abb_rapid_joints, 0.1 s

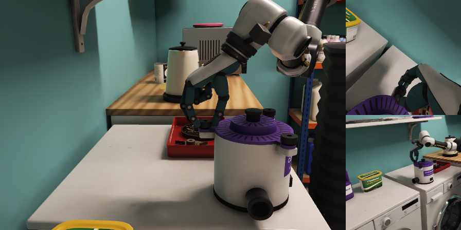R joints 37 12 72 -24 -93 63, 559 -422 168, 1 1 -100, 28 -96 0, 21, tips 16 29 124, 24 64 125, 7 65 126, -10 42 56, -22 41 52. Torso joints 460. Base. Camera 1133 -267 354, -89 -35 -28, -36 93 -3
MoveAbsJ [37.1,11.7,71.5,-24.2,-92.8,63.3], vmax, fine, tool0;
g_MoveTo 20.6;
Set_thumb [16.0,28.7,124.3];
Set_index [24.0,63.9,125.2];
Set_middle [6.7,64.7,125.5];
Set_ring [-9.9,41.8,56.4];
Set_little [-21.6,40.7,51.5];
Set_torso [460.3];
Set_base [0.0,0.0,0.0];

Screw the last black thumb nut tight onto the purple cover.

MoveAbsJ [47.2,9.1,53.1,-31.1,-101.5,88.2], vmax, fine, tool0;
g_MoveTo 5.7;
Set_thumb [17.1,42.3,121.2];
Set_index [22.6,56.9,123.2];
Set_middle [6.3,56.0,122.5];
Set_ring [-10.7,42.6,55.8];
Set_little [-21.5,41.3,50.8];
